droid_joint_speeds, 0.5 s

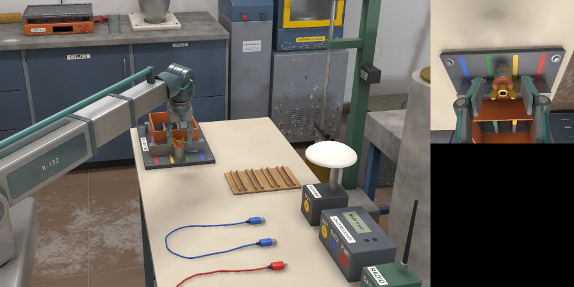R joints -45 94 131 130 8 -85 135, 556 559 90, 0 21 -98, -100 0 0, 51. Torso joints 624. Base. Camera 341 -971 804, 19 88 -43, 98 -21 0

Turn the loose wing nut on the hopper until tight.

[-0.04, 0.01, 0.015, 0.015, -0.12, -0.14, 0.03, 1.00, 0.000, 0.000, 0.000, 0.000]
